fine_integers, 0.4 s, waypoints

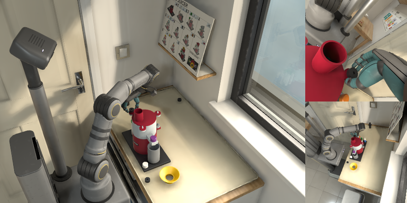R 334 237 236, 0 0 -100, -99 17 0, 29, tips 13 18 104, 18 60 105, 3 61 105. Base. Camera -70 -818 1177, 35 70 -62, 90 -45 0
33415,23715,23612,-20229,24021,-21,2898,1261,1850,10431,1805,5960,10485,324,6054,10529,0,0,0

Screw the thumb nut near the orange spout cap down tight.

33351,23663,23597,-20752,23605,6,2393,1262,2350,10431,1805,5560,10485,324,5454,10529,6,-15,1
